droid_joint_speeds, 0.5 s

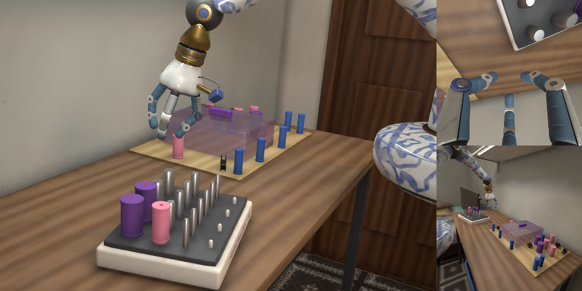R joints -43 50 -14 72 11 44 -25, 597 355 152, 25 11 -96, 58 78 24, 46, tips 0 -31 147, 27 15 147, -27 16 147. Torso joints 544. Base. Camera 36 1164 445, 45 -84 -31, -87 -49 6

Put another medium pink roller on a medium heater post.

[0.40, 0.01, 0.13, 0.12, -0.21, -0.19, -0.77, 0.67, 0.000, 0.000, 0.000, 0.000, 0.000, 0.000, 0.000, 0.000, 0.000, 0.000, 0.000, 0.000, 0.000]
